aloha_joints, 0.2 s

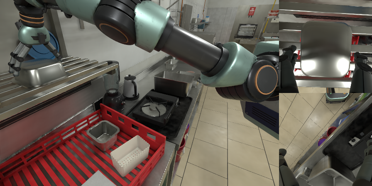R joints 55 0 57 0 -112 -90, 657 -237 1189, 0 0 -100, 0 100 0, 126, tips 0 -102 126, 12 102 129, -12 102 129. L joints -23 122 39 -53 78 -87, 437 791 1471, 23 23 -95, 71 -71 0, 126, tips 0 84 141, 12 -81 142, -12 -81 142. Torso joints 943. Camera -162 573 1628, 85 -24 -47, -28 -96 0
[-0.399, 2.124, 0.681, -0.930, 1.369, -1.517, 1.00, 0.000, 0.084, 0.141, 0.012, -0.081, 0.142, -0.012, -0.081, 0.142, 0.961, 0.001, 0.998, 0.000, -1.959, -1.572, 1.00, 0.000, -0.102, 0.126, 0.012, 0.102, 0.129, -0.012, 0.102, 0.129, 0.943]

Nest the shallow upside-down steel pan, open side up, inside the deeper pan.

[-0.398, 2.124, 0.682, -0.931, 1.369, -1.517, 0.99, 0.000, 0.069, 0.145, 0.012, -0.070, 0.146, -0.012, -0.070, 0.146, 0.961, 0.001, 0.999, 0.000, -1.959, -1.572, 1.00, 0.000, -0.102, 0.125, 0.012, 0.102, 0.129, -0.012, 0.102, 0.129, 0.943]
